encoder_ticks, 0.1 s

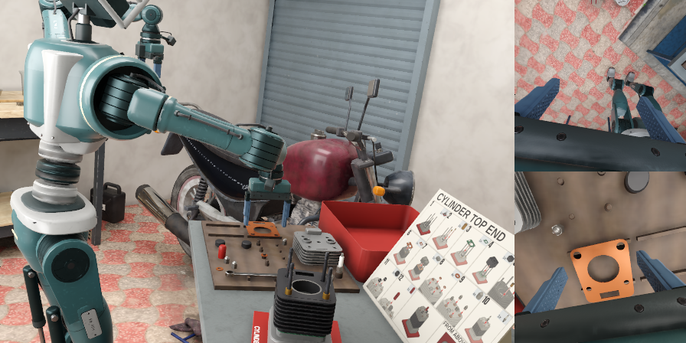R joints 73 36 -91 85 -103 79 -15, 503 -181 56, 0 -1 -100, -91 42 -1, 99. L joints -9 120 26 112 123 -92 32, 356 348 372, 0 0 -100, 0 -100 0, 110. Torso joints 488. Base. Camera -396 -1345 592, 57 78 -26, 82 -56 12
2884,2457,1015,3019,876,2944,1882,99,1943,3411,2346,3326,3446,1005,2416,110,488,0,0,2048

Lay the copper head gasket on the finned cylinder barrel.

2876,2457,1013,3015,870,2935,1880,99,1942,3412,2346,3326,3446,1005,2416,110,488,0,0,2048
